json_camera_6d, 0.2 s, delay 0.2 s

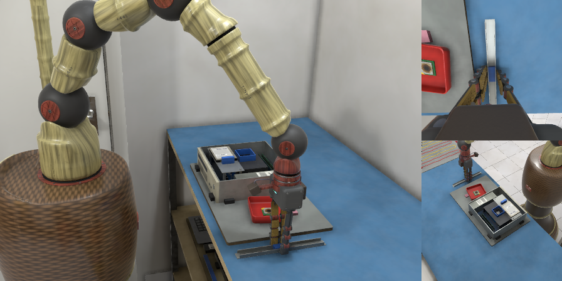R 179 258 1110, 0 92 39, 25 38 -89, 24. Camera 686, 1 -92 -39
{"arm": {"position": [0.179, 0.258, 1.110], "rotation": [0.968, -0.099, 0.230, 0.250, 0.382, -0.890], "gripper": 0.024}}

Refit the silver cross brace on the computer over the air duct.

{"arm": {"position": [0.179, 0.258, 1.111], "rotation": [0.968, -0.098, 0.230, 0.250, 0.382, -0.890], "gripper": 0.011}}
